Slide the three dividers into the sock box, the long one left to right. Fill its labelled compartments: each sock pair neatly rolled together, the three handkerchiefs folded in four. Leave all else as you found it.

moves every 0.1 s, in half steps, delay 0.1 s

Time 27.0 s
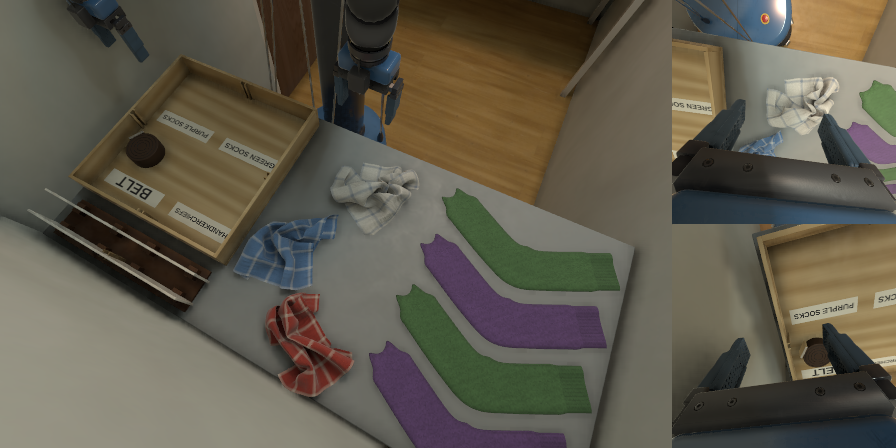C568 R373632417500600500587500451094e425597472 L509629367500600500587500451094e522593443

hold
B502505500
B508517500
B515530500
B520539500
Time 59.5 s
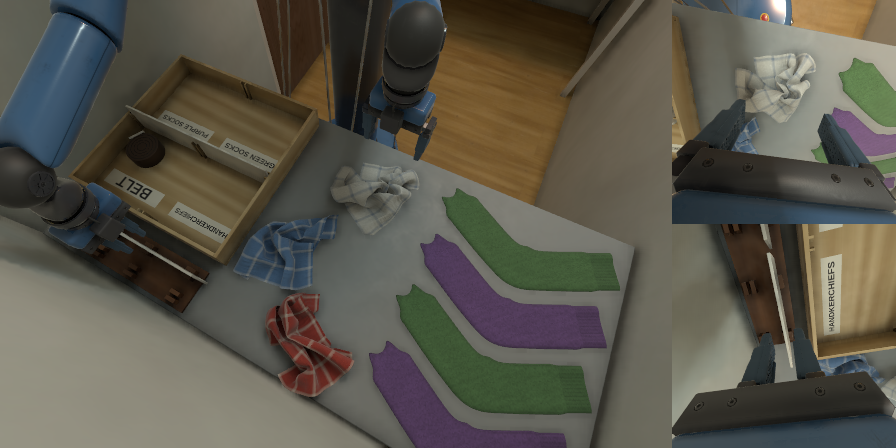C568 R398640303500600500547500588026e417561378 L521632348500600500587500451094e534596424

R500506500e500506500 L500506500
R500506500e500508500 L500508500
R500508500e500508500 L500508500
R500508500e500508500 L500508500
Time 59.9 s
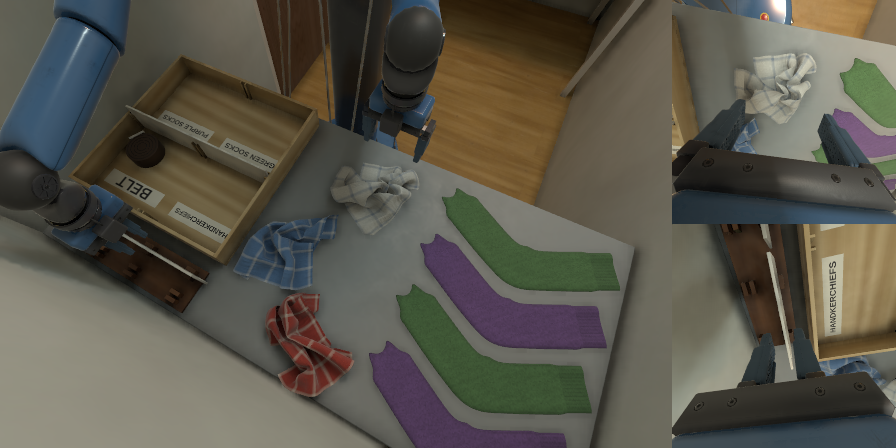C568 R398642303500600500547500588026e417562378 L521634348500600500587500451094e534598424

R500506500e500510500 L500508500
R500508500e500510500 L500508500
R502510501e500510500 L500508500
R500508500e500508500 L500508500
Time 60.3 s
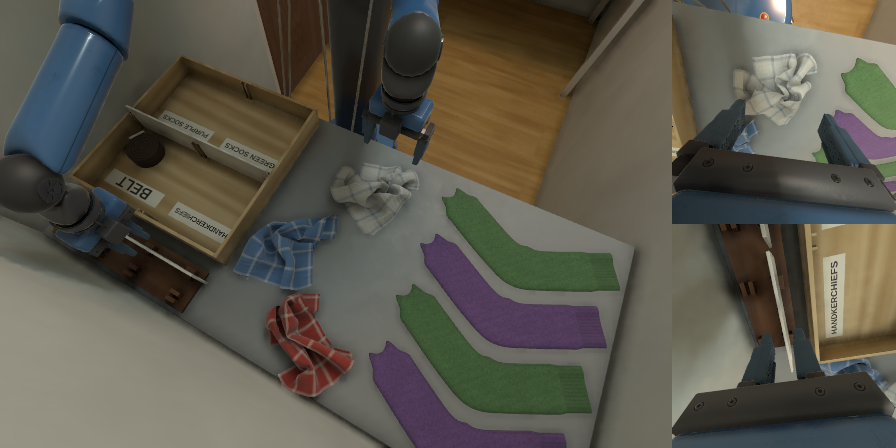C568 R398644303500600500547500588026e417564378 L521636348500600500587500451094e534600424

R500508500e500508500 L500508500
R499510502e500510500 L502510501
R499510502e500512500 L501510503
R500510500e500510500 L499510502
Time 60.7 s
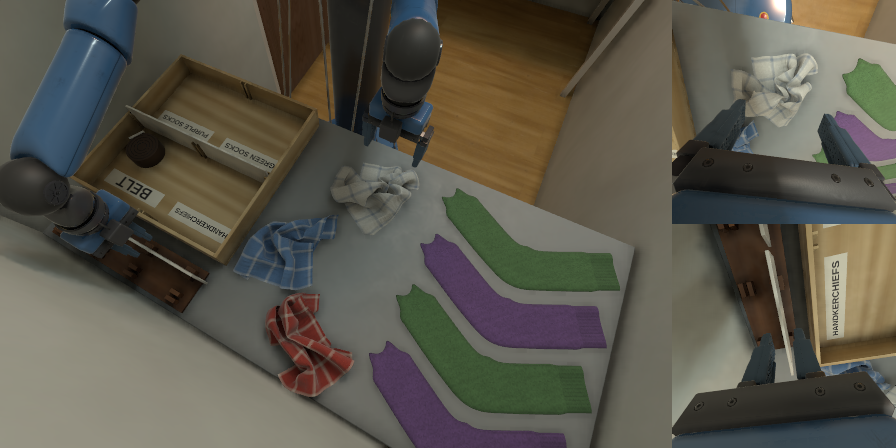C568 R398646303500600500547500588026e417567378 L521638348500600500587500451094e534602424

R500508500e500510500 L500510500
R500508500e500510500 L500510500
R500510500e500512500 L500510500
R500512500e500512500 L500510500
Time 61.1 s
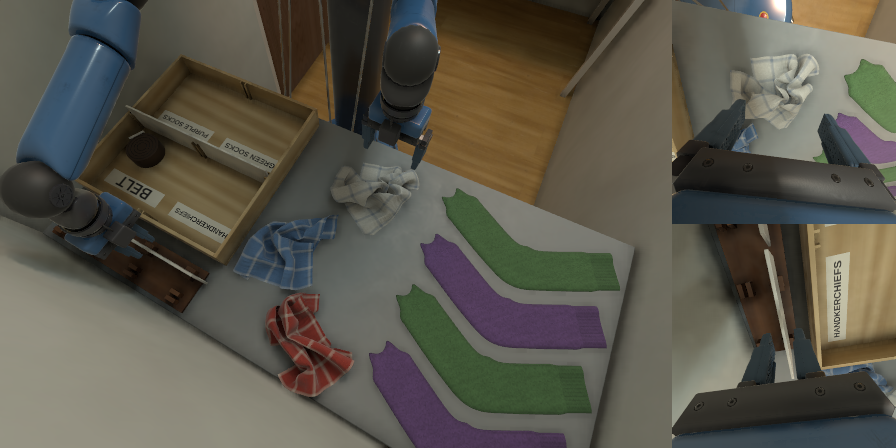C568 R398648303500600500547500588026e417569378 L521641348500600500587500451094e534605424

R502510501e500510500 L500510500
R502510501e500510500 L500510500
R500510500e500510500 L500510500
R500510500e500512500 L500510500
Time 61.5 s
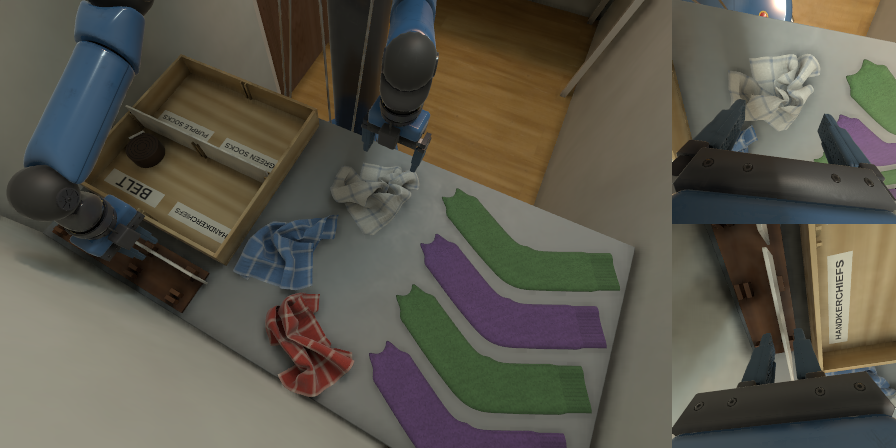C568 R398651303500600500547500588026e417571378 L521643348500600500587500451094e534607424

R500510500e500512500 L500510500
R500510500e500512500 L500510500
R500510500e500510500 L500510500
R500510500e500510500 L500510500
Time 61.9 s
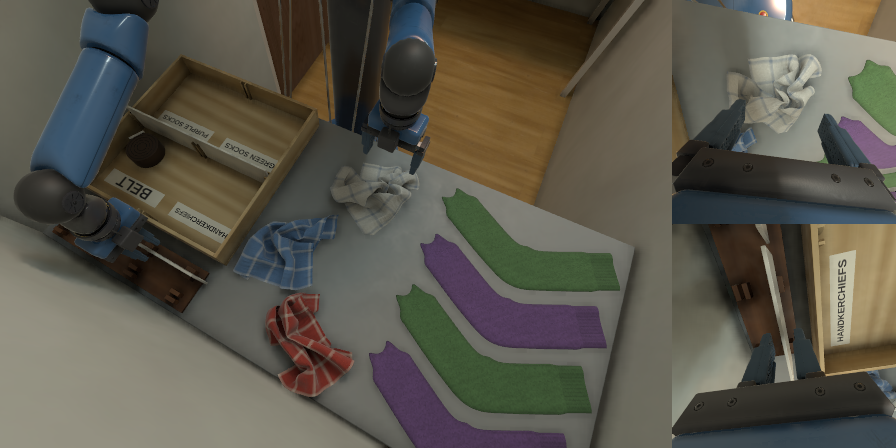C568 R398653303500600500547500588026e417574378 L521645348500600500587500451094e534610424

R500510500e500510500 L502510501
R500510500e500510500 L501510503
R499508502e500510500 L499510502
R499508502e500510500 L500510500
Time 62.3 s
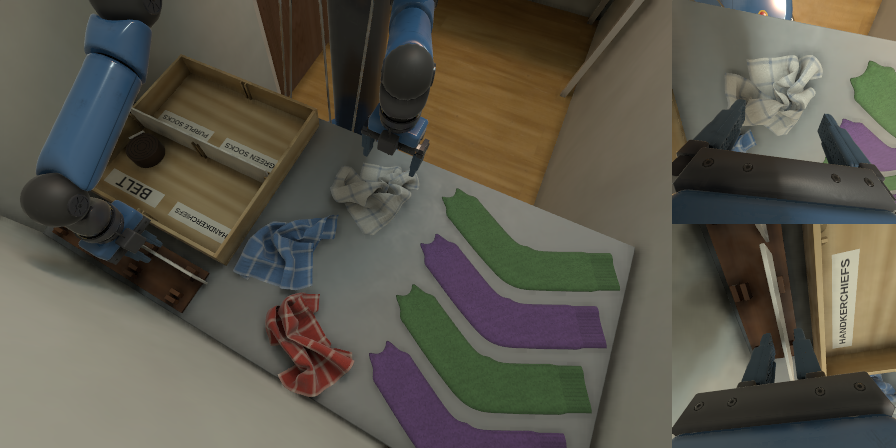C568 R398655303500600500547500588026e417576378 L521648348500600500587500451094e534612424

R500510500e500510500 L500508500
R500510500e500510500 L500508500
R500508500e500510500 L500508500
R502508501e500508500 L500510500
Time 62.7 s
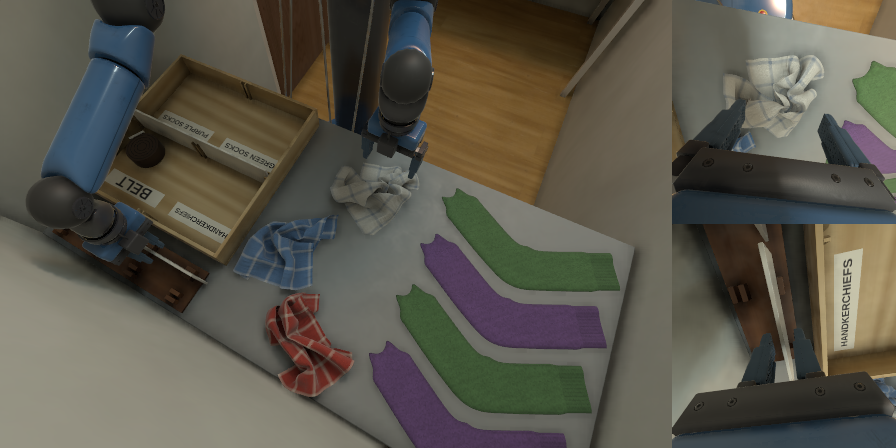C568 R398658303500600500547500588026e417578378 L521650348500600500587500451094e534614424

R502508501e500508500 L500508500
R500508500e500508500 L500508500
R500508500e500508500 L500508500
R500506500e500508500 L500508500
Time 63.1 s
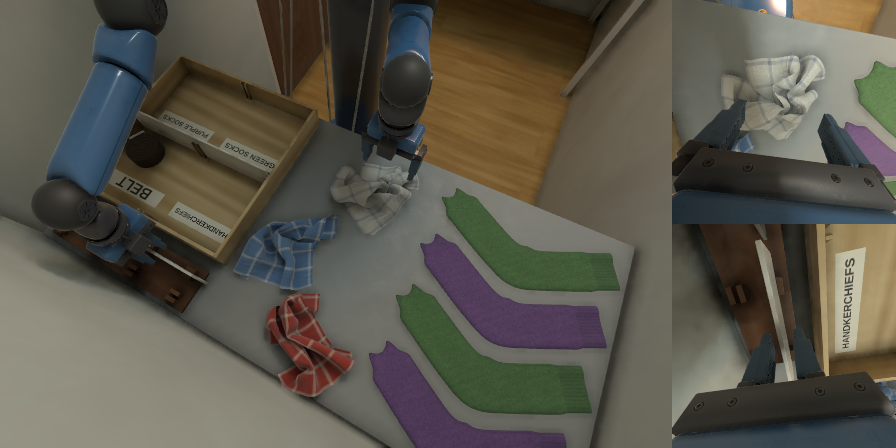C568 R398659303500600500547500588026e417580378 L521652348500600500587500451094e534616424

R500506500e500508500 L500506500
R500508500e500508500 L502506501
R500506500e500506500 L500506500
R500504500e500506500 L499506502
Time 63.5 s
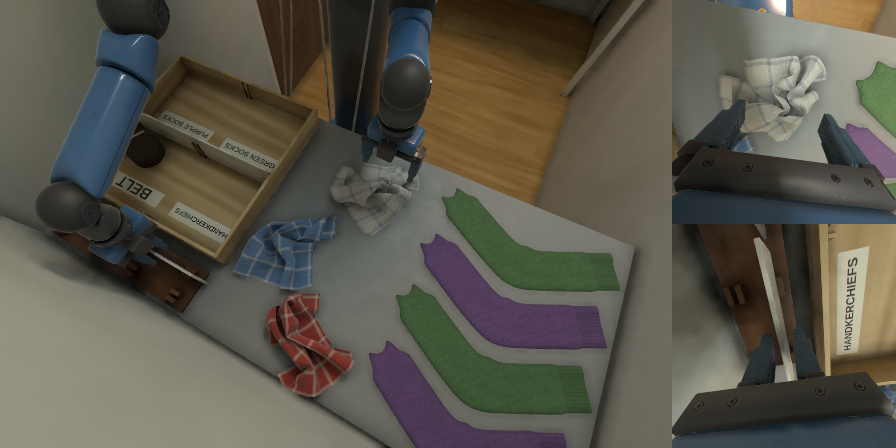C568 R398661303500600500547500588026e417581378 L521653348500600500587500451094e534617424

R500506500e500504500 L500506500
R499506502e500506500 L500504500
R500504500e499506502 L500504500
R500504500 L500504500
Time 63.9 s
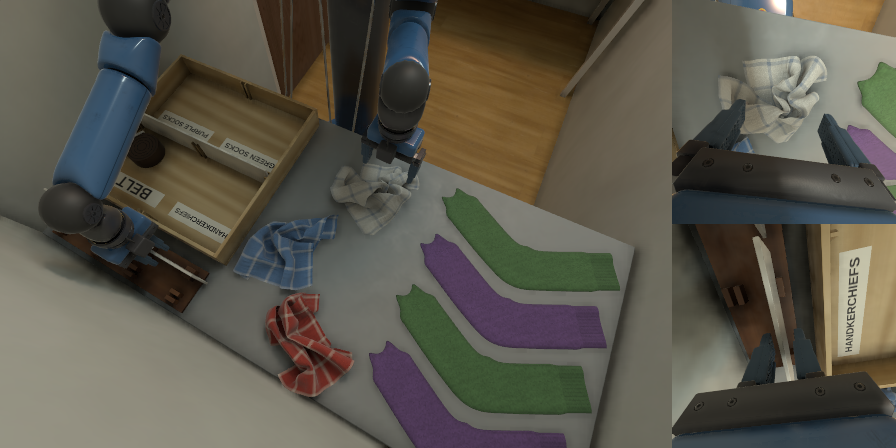C568 R398662303500600500547500588026e417583378 L521654348500600500587500451094e534619424

R502504501 L500504500
L500504500
R500502500e501506503
R500502500e500506500 L501502503
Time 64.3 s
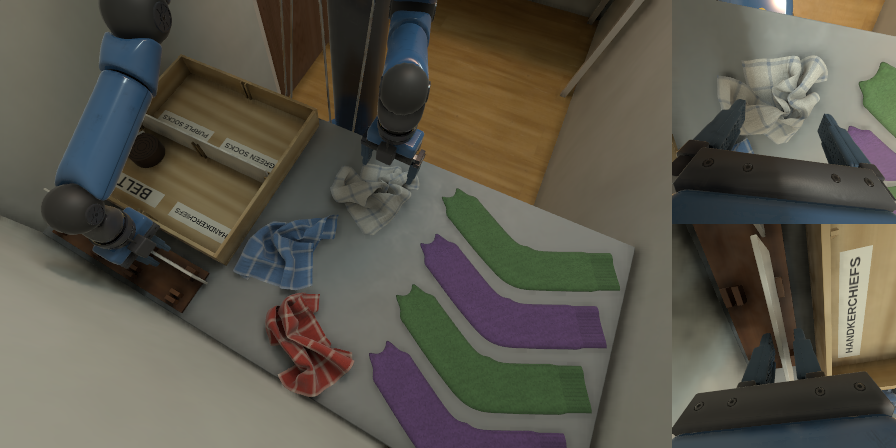C568 R398663303500600500547500588026e417583378 L521655348500600500587500451094e534619424

Re500504500
R500502500 L500502500
hold
hold
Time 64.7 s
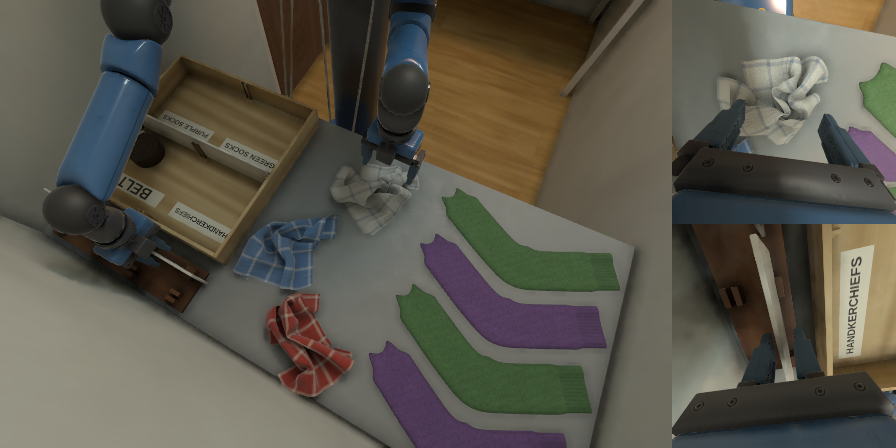C568 R398663303500600500547500588026e417583378 L521656348500600500587500451094e534619424

hold
hold
R500498500500500500474
hold
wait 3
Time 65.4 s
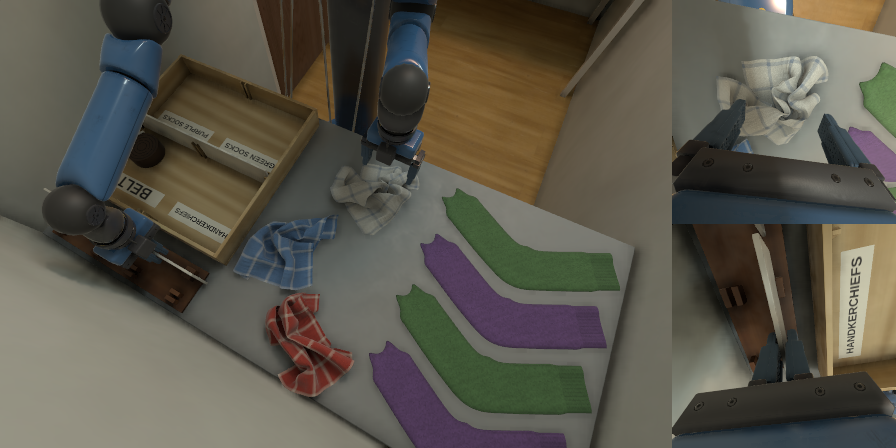C568 R398663303500600500547500588009e417583378 L521656348500600500587500451094e534619424

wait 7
L500498500
R500498500
L500498500
R500496500 L500496500
hold
R499496502 L500496500
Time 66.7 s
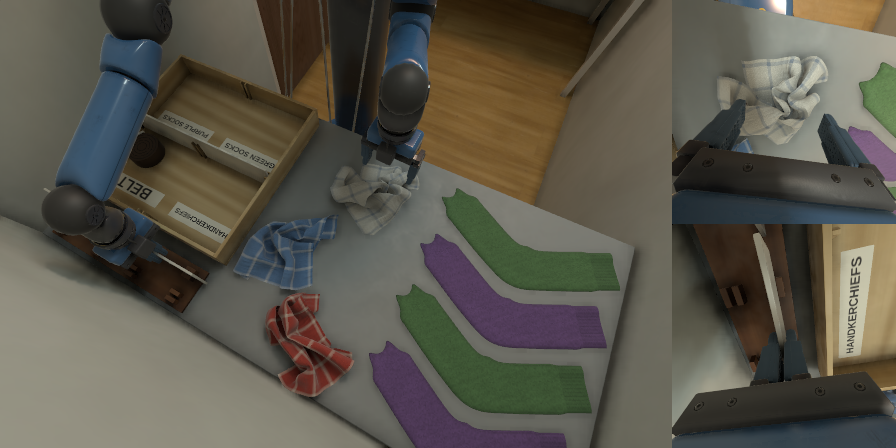C568 R398663303500600500547500588009e417583378 L521655348500600500587500451094e534619424

R499496502e501498503 L500496500e499494502
R500494500e502494501 L500496500e501490503
R501492498e500492500 L502496501e501492503
R500494500e502494501 L502494501e500494500
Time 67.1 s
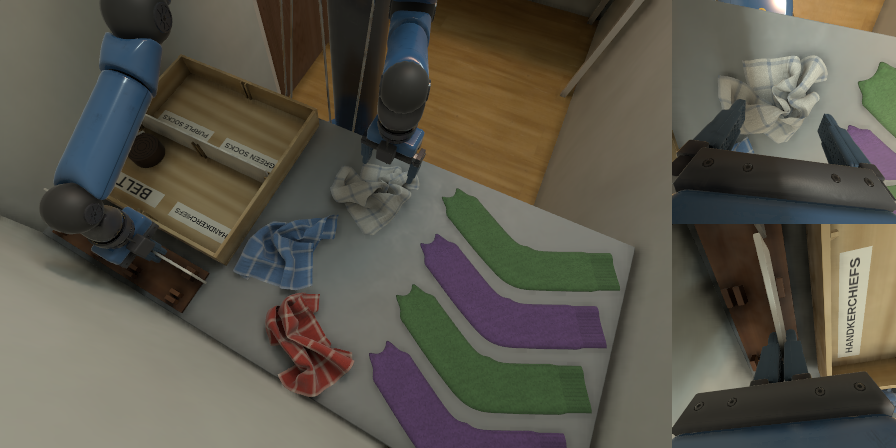C568 R398662303500600500547500588009e417583378 L521654348500600500587500451094e534618424

R500494500e502496501 L500494500e500494500
R500494500e502494501 L500494500e500492500
R500492500e502494501 L500492500e500492500
R500492500e502494501 L499492502e500492500
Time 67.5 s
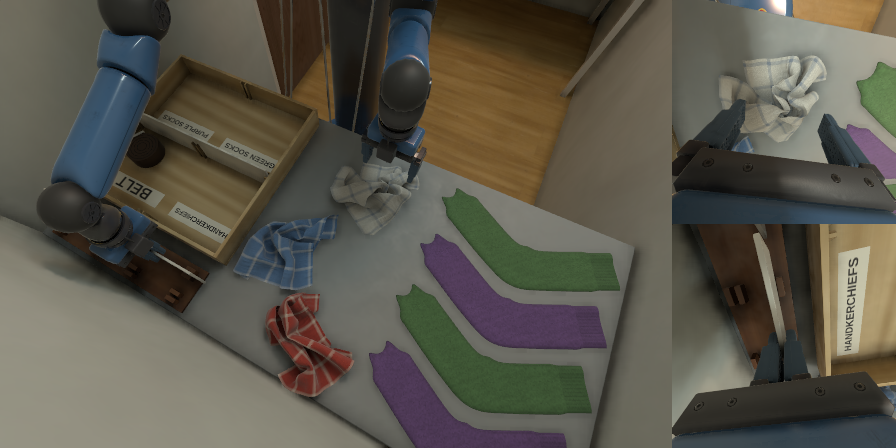C568 R398661303500600500547500588009e417581378 L521653348500600500587500451094e534617424

R500492500e502494501 L499492502e500492500
R500492500e502492501 L500492500e500490500
R500490500e502492501 L500492500e500490500
R500490500e502492501 L500492500e500490500
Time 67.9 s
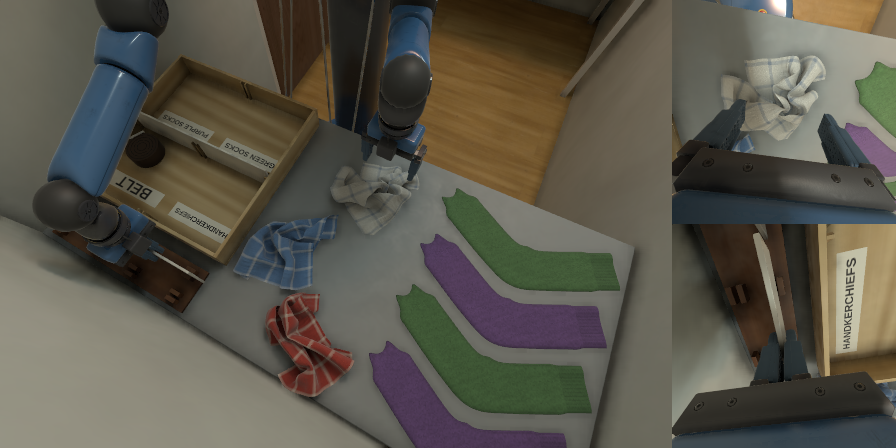C568 R398659303500600500547500588009e417580378 L521651348500600500587500451094e534615424

R500492500e502492501 L500492500e500490500
R500492500e502492501 L500490500e500490500
R500490500e502492501 L502490501e500490500
R500488500e502492501 L502490501e500488500
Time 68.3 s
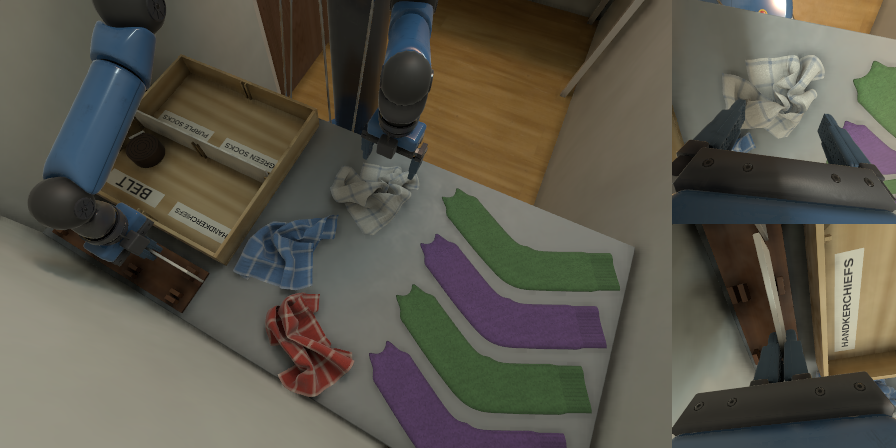C568 R398657303500600500547500588009e417578378 L521649348500600500587500451094e534613424

R500490500e502492501 L500490500e500488500
R500490500e502492501 L500490500e500488500
R500488500e502492501 L500490500e500488500
R500488500e502490501 L500490500e500488500
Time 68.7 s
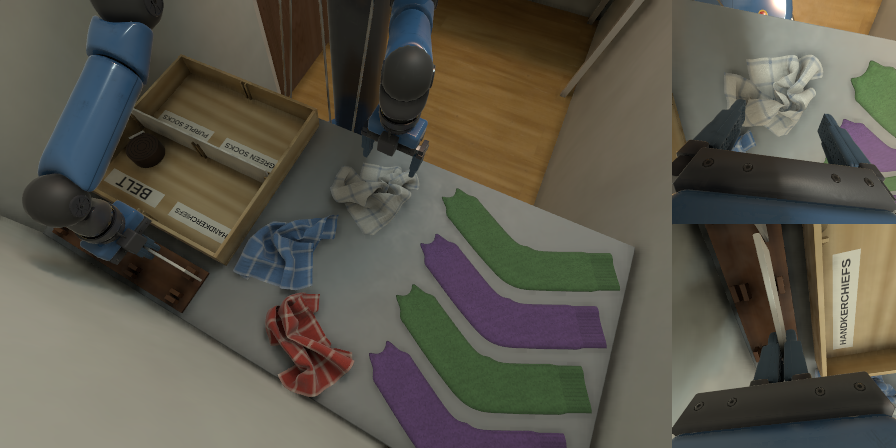C568 R398655303500600500547500588009e417576378 L521647348500600500587500451094e534611424

R500490500e502490501 L500490500e500488500
R500488500e502490501 L500488500e500488500
R500488500e502490501 L500488500e500488500
R500488500e502490501 L500488500e500488500
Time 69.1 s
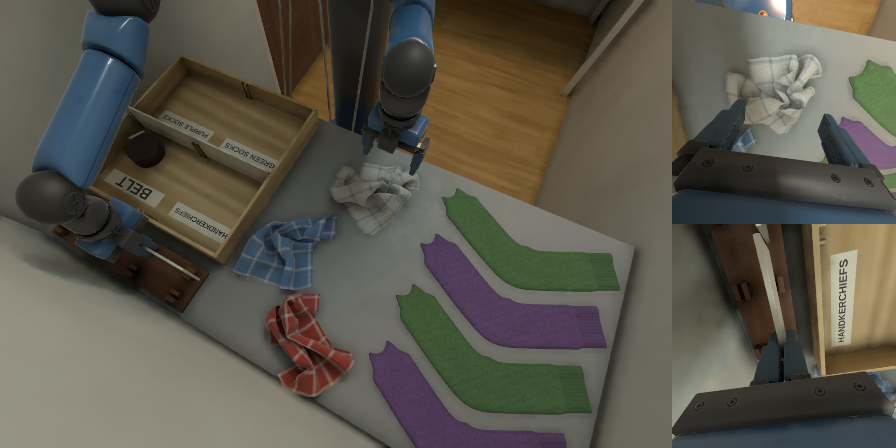C568 R398653303500600500547500588009e417573378 L521645348500600500587500451094e534609424

R500488500e502490501 L499490502e500488500
R500488500e502490501 L499490502e501488503
R500490500e502490501 L502488501e500488500
R500488500e502490501 L502488501e500488500
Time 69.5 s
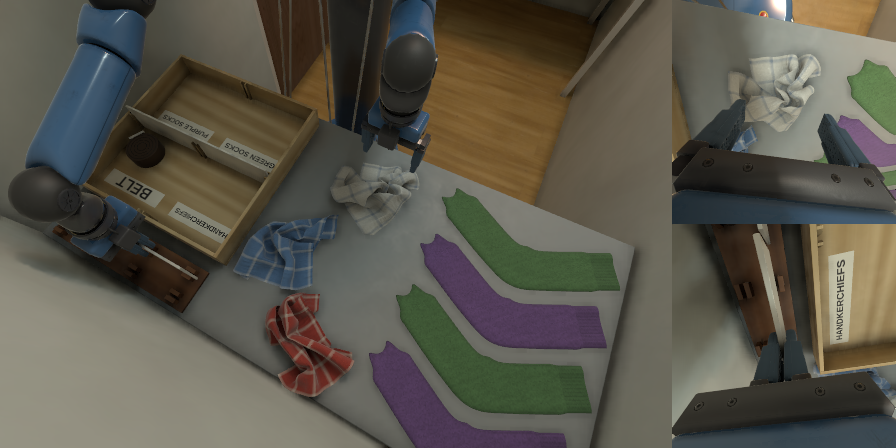C568 R398650303500600500547500588009e417571378 L521643348500600500587500451094e534606424

R500488500e501490503 L500488500e500486500
R500488500e502490501 L500490500e500486500
R500490500e502490501 L500490500e500488500
R500488500e502490501 L500488500e500488500
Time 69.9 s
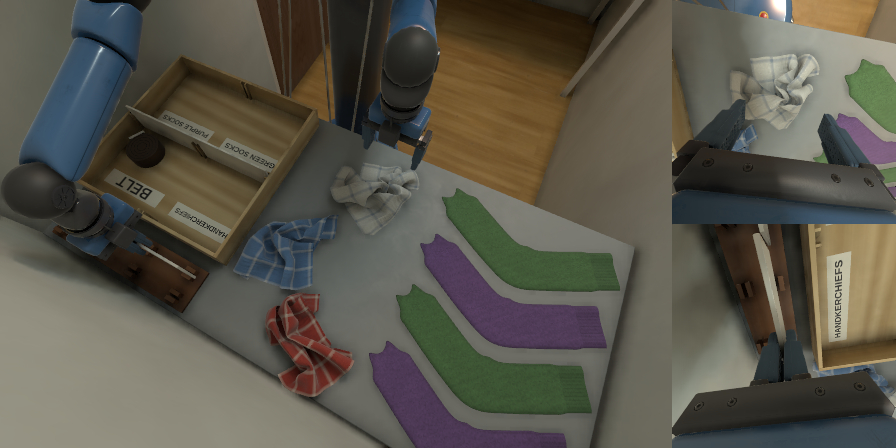C568 R398648303500600500547500588009e417568378 L521640348500600500587500451094e534604424

R500488500e502490501 L500488500e500488500
R500490500e502490501 L500490500e500488500
R500490500e502490501 L500490500e500488500
R500488500e501490503 L500490500e500488500
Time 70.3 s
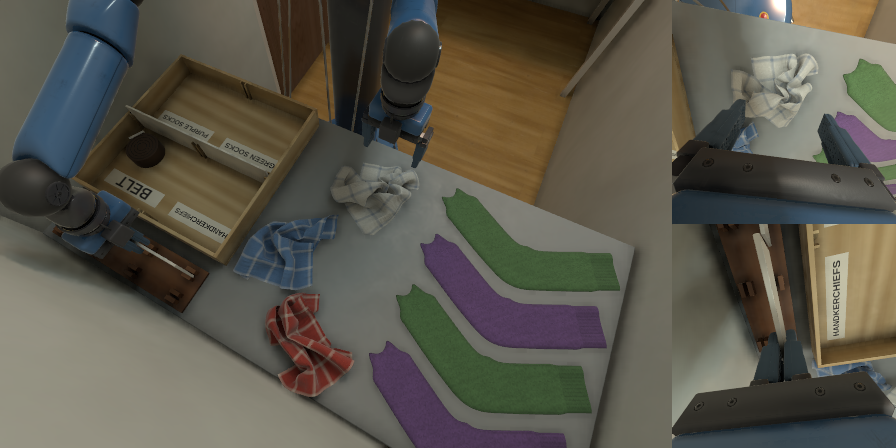C568 R398646303500600500547500588009e417566378 L521638348500600500587500451094e534602424

R500488500e501492503 L500490500e500488500
R500490500e502492501 L500490500e500488500
R500490500e502492501 L499490502e500488500
R500490500e502492501 L499490502e500488500
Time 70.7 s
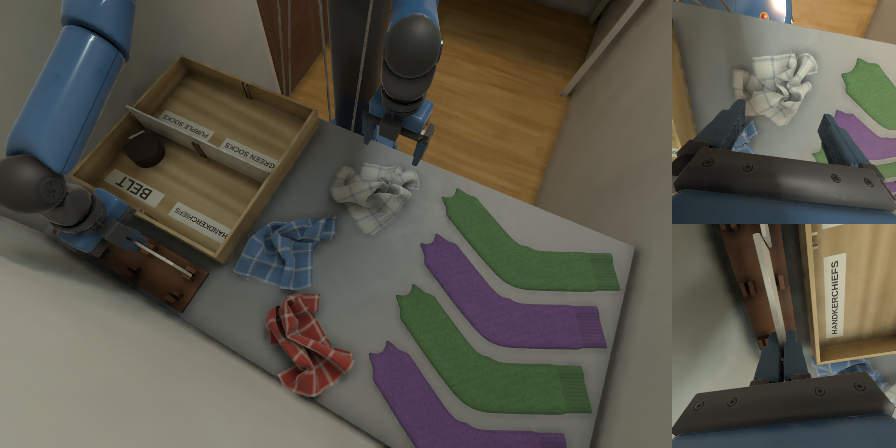C568 R398643303500600500547500588009e417564378 L521636348500600500587500451094e534600424

R500490500e502492501 L502490501e500490500
R500490500e502492501 L502490501e500490500
R500490500e502492501 L500490500e500490500
R500492500e502492501 L500492500e500490500
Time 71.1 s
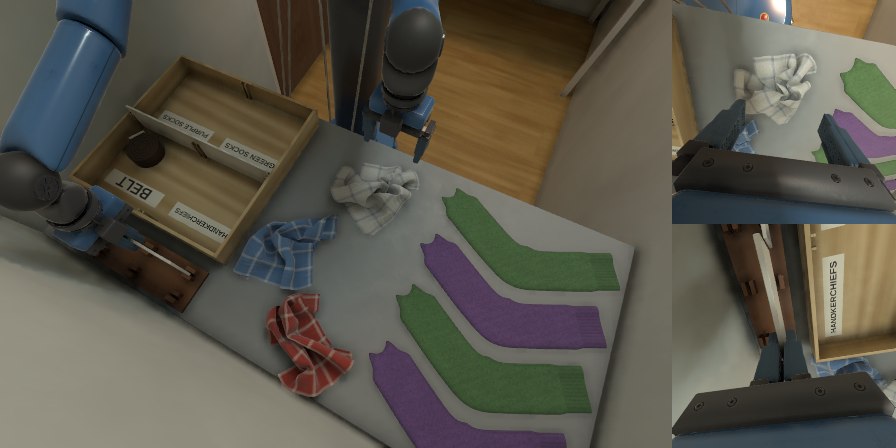C568 R398641303500600500547500588009e417562378 L521634348500600500587500451094e534598424

R500492500e502494501 L500492500e500490500
R500492500e502494501 L500492500e500492500
R500492500e502494501 L500492500e500492500
R500492500e502494501 L500494500e500492500
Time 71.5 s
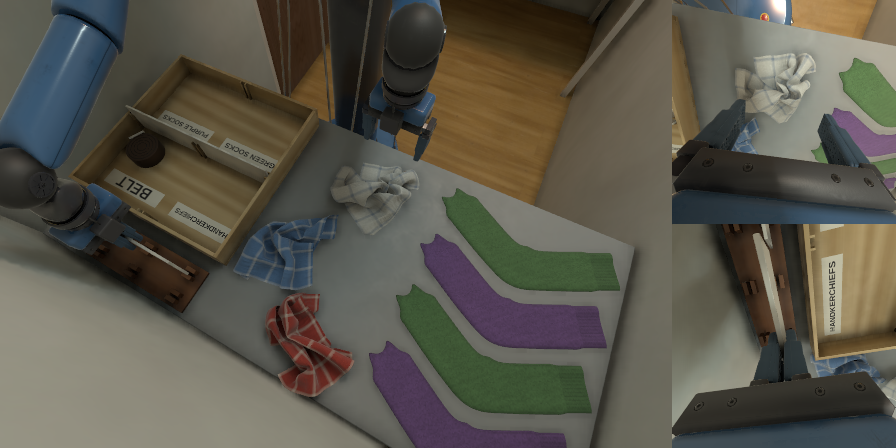C568 R398640303500600500547500588009e417560378 L521632348500600500587500451094e534596424

R500492500e502496501 L500494500e500492500
R500494500e502496501 L500494500e500494500
R500494500e502496501 L500494500e500494500
R500494500e502496501 L500494500e500494500
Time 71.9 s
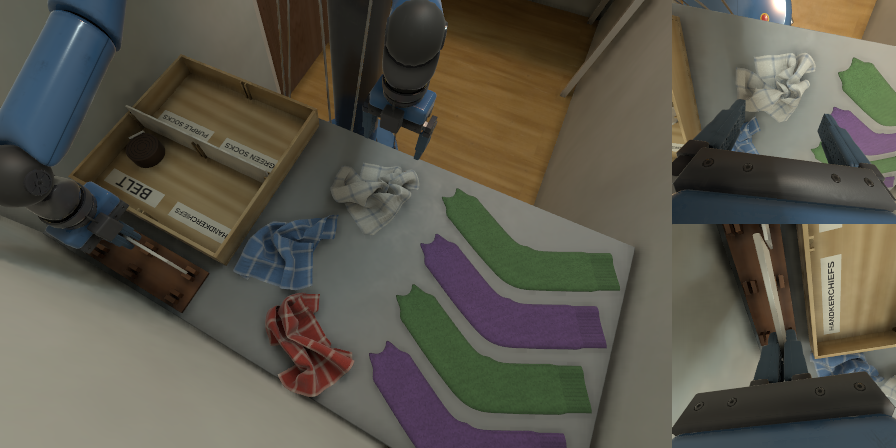C568 R398639303500600500547500588009e417559378 L521631348500600500587500451094e534595424

R500494500e502496501 Le499494502
Re502496501 L502496501
R500496500 L501496503
Re499496502 L499496502
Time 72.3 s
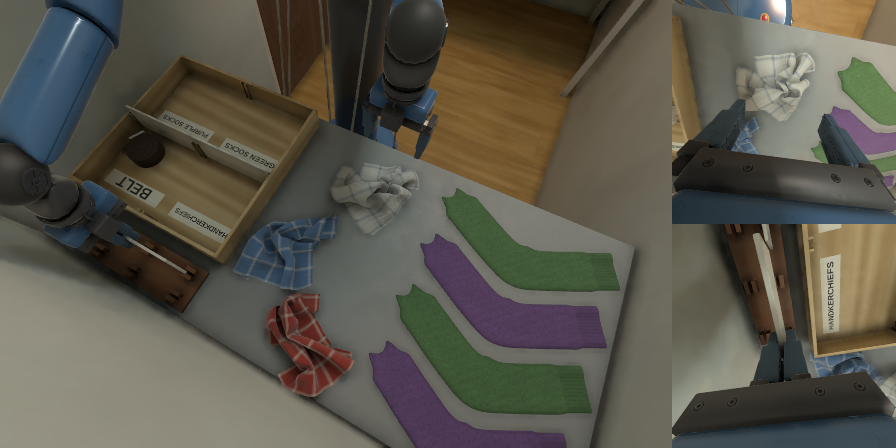C568 R398638303500600500547500588009e417558378 L521630348500600500587500451094e534594424

R500496500 L500496500
hold
hold
L500498500
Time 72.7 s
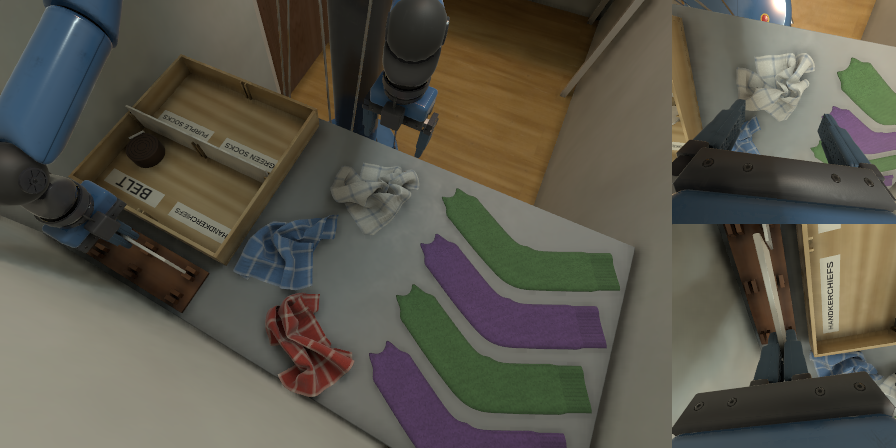C568 R398637303500600500547500588009e417558378 L521630348500600500587500451094e534594424

R499498502
Re501498503
hold
hold
hold
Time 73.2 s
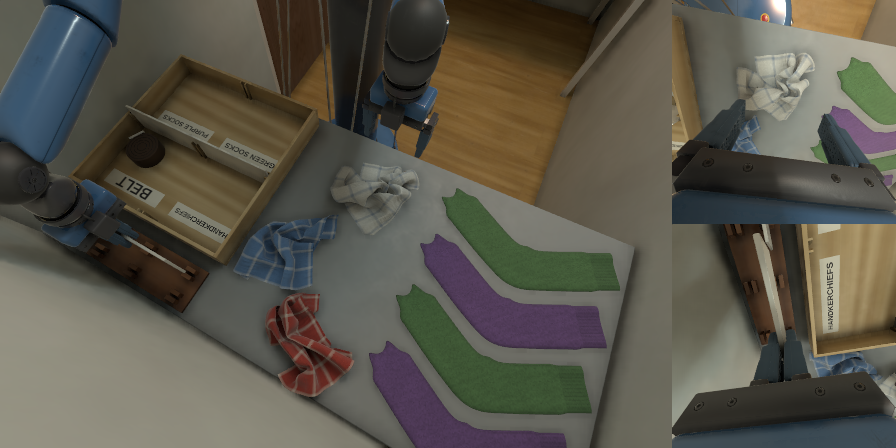C568 R398637303500600500547500588009e417558378 L521629348500600500587500451094e534594424

R500500512499512502500
R498500527499524502500
R499502534500528500500
R499502534500530500500
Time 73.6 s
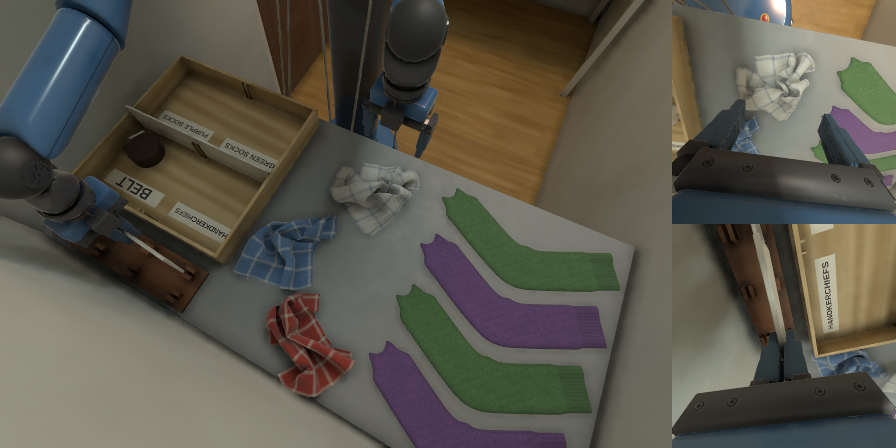C568 R398637307499600500557501582009e418566384 L521630348500600500587500451094e534594424

R498502531500530500500
R498502531500528500500
R499502530500528500500
R498504531501528498500
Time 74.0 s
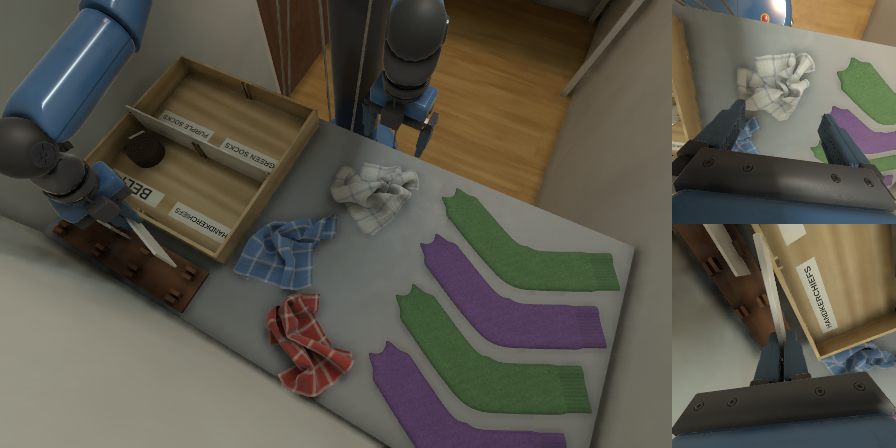C568 R397638314499600500574501567009e419574392 L521629348500600500587500451094e534594424

R498502531501528498500
R498502531500530500500
R498502531500530500500
R498502531500528500500
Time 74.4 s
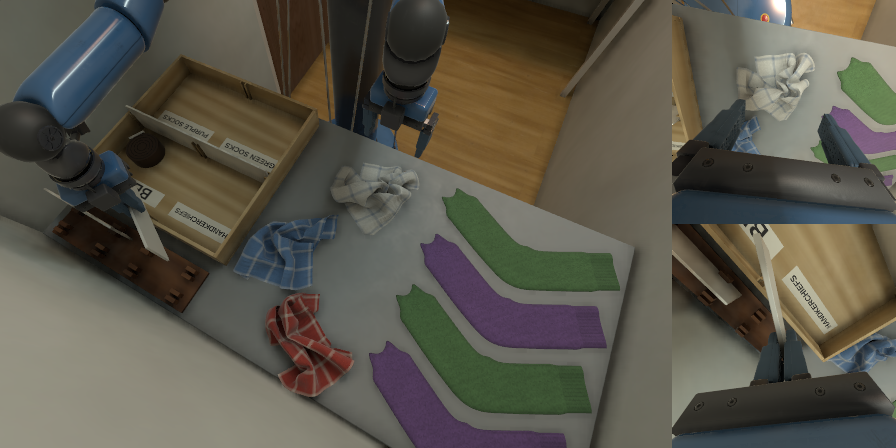C568 R397639321500600500587500549009e420579398 L521629348500600500587500451094e534594424

R498502531502528501500
R498502531502528501500
R498502531500528500500
R498502531500530500500
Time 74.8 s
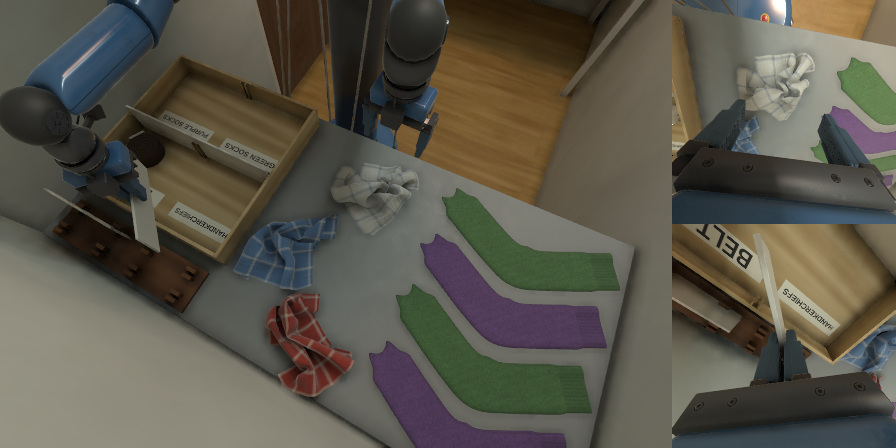C568 R396639327499600500596501529009e421583404 L521629348500600500587500451094e534594424

R498504531500530500500
R498502531500528500500
R498502531500528500500
R498502531500528500500
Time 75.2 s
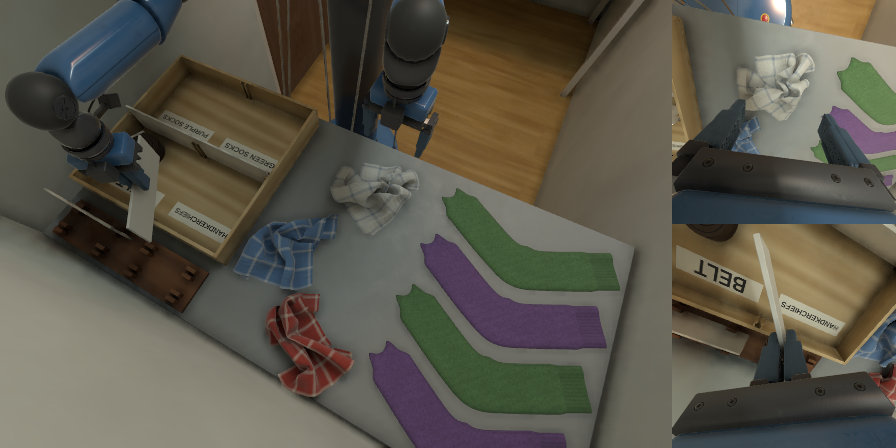C568 R396640334499600500600501506009e422587411 L521629348500600500587500451094e534594424

R498502531500528500500
R498502531500528500500
R498502531501530498500
R498502531501530498500
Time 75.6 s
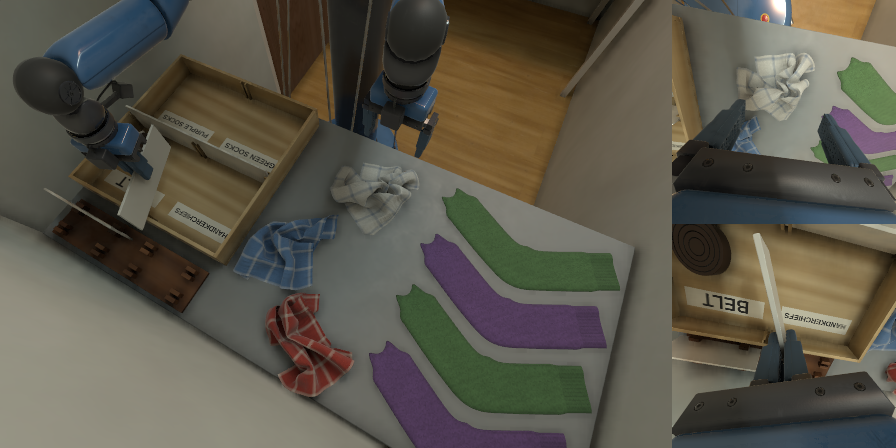C568 R395640341499600500599500484009e423590417 L521629348500600500587500451094e534594424

R498504531502528501500
R498502531502528501500
R498502531500528500500
R497502529500526500500
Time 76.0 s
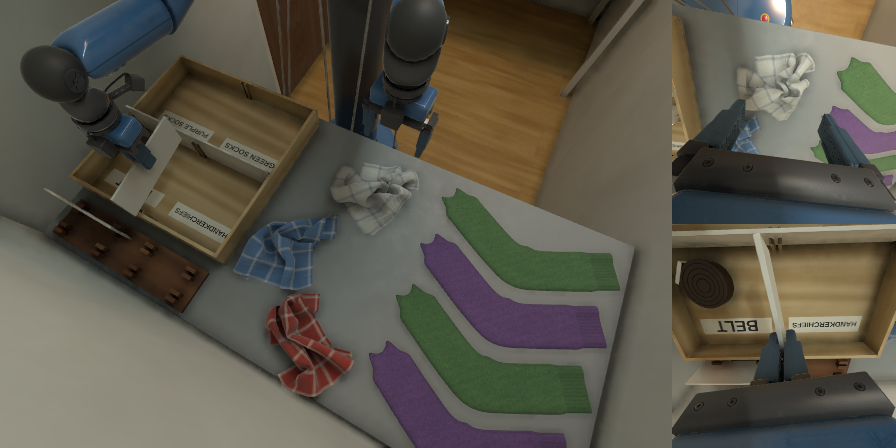C568 R395641348500600500593501463009e425592422 L521629348500600500587500451094e534594424

R499502518500516500500
hold
hold
R500498500
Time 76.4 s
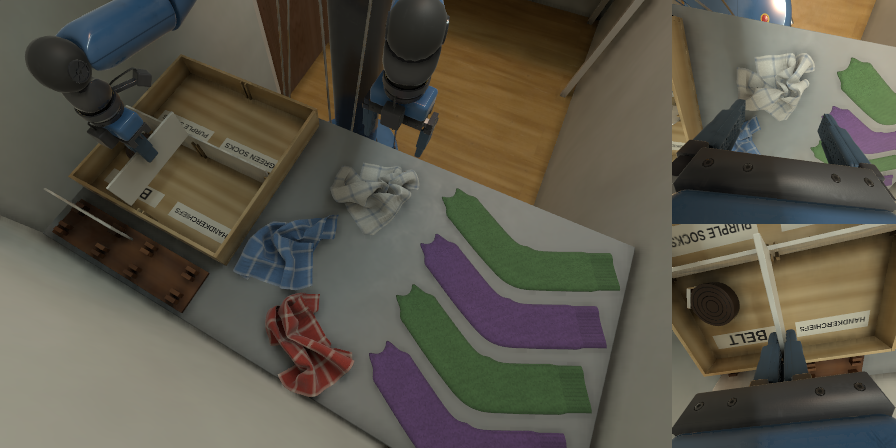C568 R395641351500600500589500454009e425593424 L521629348500600500587500451094e534594424

hold
R500502500
R498506499500502500500
R498508499
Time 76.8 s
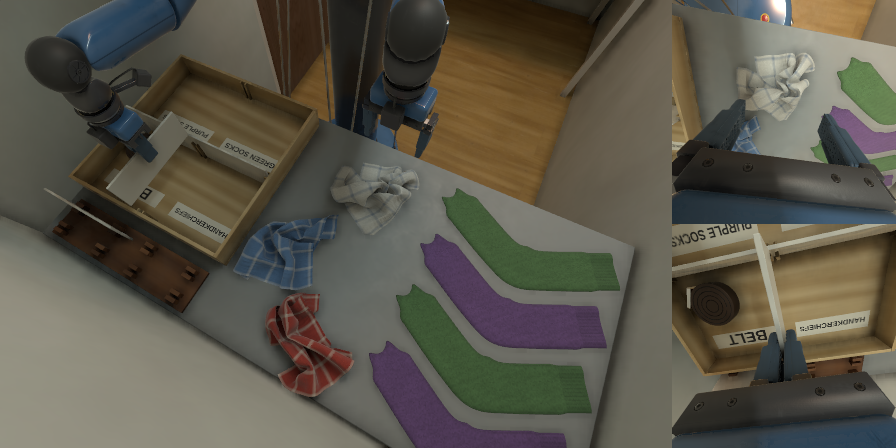C568 R395642351500600500589500454009e425593424 L521629348500600500587500451094e534594424

R498508499
R498508499
R500510500
R500510500
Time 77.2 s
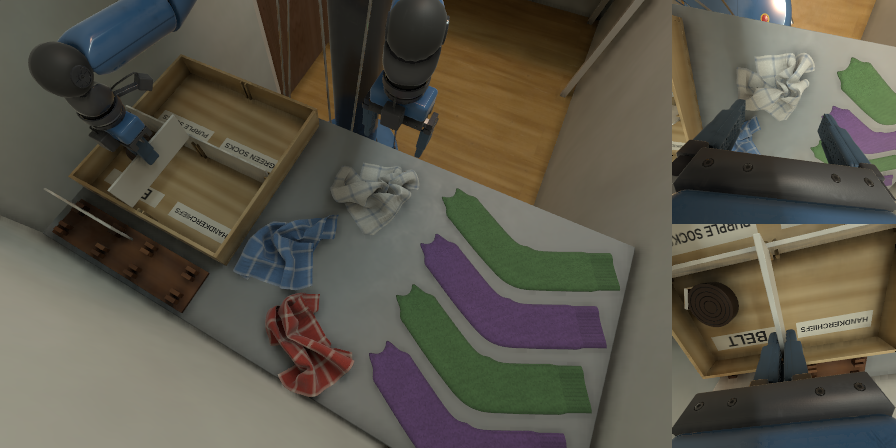C568 R394644351500600500588500453009e425593424 L521629348500600500587500451094e534594424

R502510501
R502510501
R500510500
R500508500
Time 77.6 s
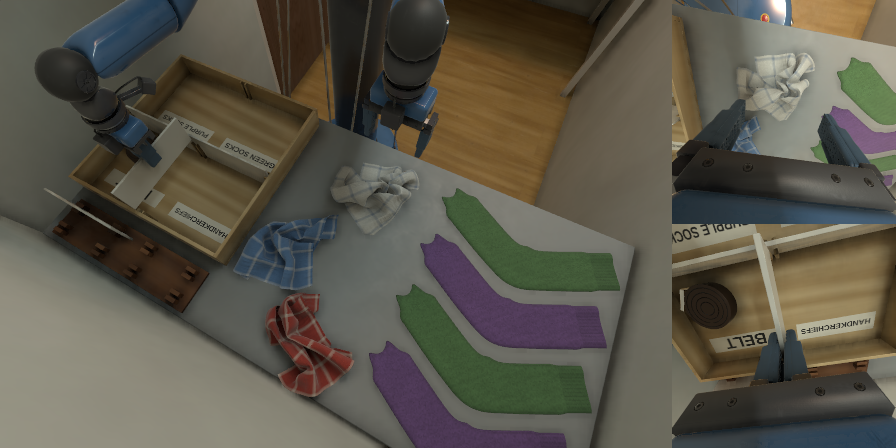C568 R394646351500600500588500453009e425593424 L521629348500600500587500451094e534594424

R501506503
R501506503
R501506503
R502506501
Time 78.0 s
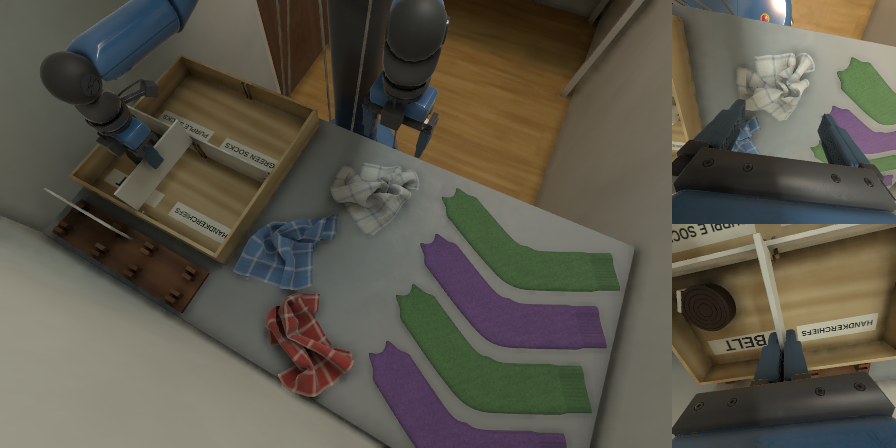C568 R394648351500600500588500453009e425593425 L521629348500600500587500451094e534594424

R500506500
R500508500
R500508500
R500510500
